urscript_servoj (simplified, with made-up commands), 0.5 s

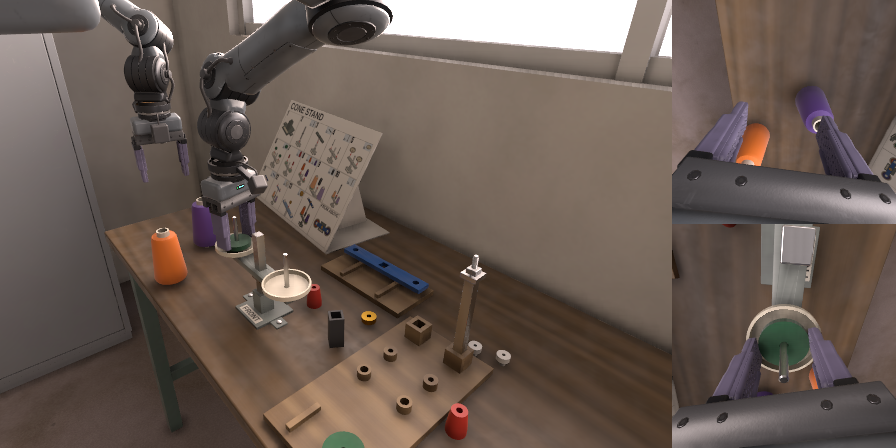R joints 71 -11 -118 85 -65 -17 80, 282 98 126, 0 0 -100, -95 -30 0, 53. L joints 78 79 -121 128 -55 -27 33, 243 360 184, -1 0 -100, 99 -13 0, 76. Torso joints 554. Base. Camera -9 -592 528, 54 70 -46, 80 -61 1
right: servoj([1.2332, -0.2003, -2.0583, 1.4837, -1.1270, -0.2928, 1.3934])
right: rq_move(112)
left: servoj([1.3564, 1.3842, -2.1144, 2.2411, -0.9614, -0.4689, 0.5834])
left: rq_move(50)
set_torso([0.554])
set_base([0.000, 0.000, 0.0000])

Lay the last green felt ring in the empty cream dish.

right: servoj([1.2690, -0.1876, -2.0184, 1.5399, -1.1721, -0.2833, 1.4309])
right: rq_move(80)
set_base([0.000, 0.000, -0.0001])
